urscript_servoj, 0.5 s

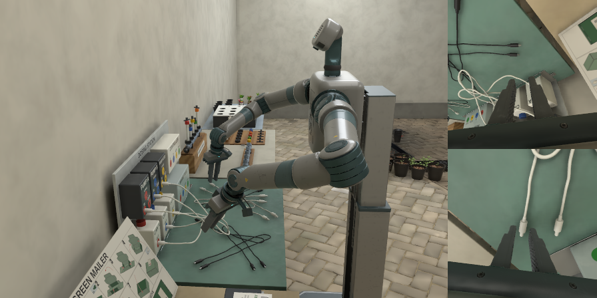R joints 62 53 -89 101 54 -74 101, 589 -384 42, 17 -17 -97, 72 69 0, 25. L joints 40 89 -64 126 70 -36 7, 495 404 195, 47 -33 -82, 58 82 0, 25. Torso joints 827. Base. Camera 288 1671 887, 11 -94 -31, -99 -11 -3
servoj([1.0769, 0.9332, -1.5535, 1.7556, 0.9478, -1.2931, 1.7608]) # right
rq_move(205) # right
servoj([0.6984, 1.5494, -1.1135, 2.2016, 1.2274, -0.6338, 0.1207]) # left
rq_move(204) # left
set_torso([0.827])
set_base([0.000, 0.000, 0.0000])

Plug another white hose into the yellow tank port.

servoj([1.0481, 0.9110, -1.5805, 1.7067, 0.9188, -1.2372, 1.7683]) # right
servoj([0.6978, 1.5491, -1.1140, 2.2014, 1.2263, -0.6331, 0.1213]) # left
set_base([0.000, 0.000, -0.0002])
